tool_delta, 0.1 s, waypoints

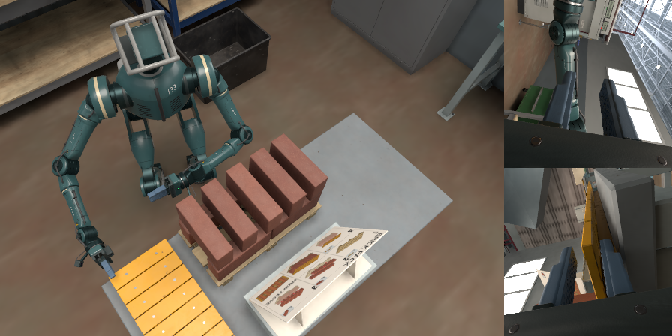R -465 1506 397, 62 -1 -78, 1 100 0, 26. L -349 1452 702, -83 -1 -55, 1 -100 0, 26. Base. Camera 1536, 3 86 50, 100 -4 0

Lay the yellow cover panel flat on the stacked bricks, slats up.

R500500499500500500494 L500500500500499501500 B500500500
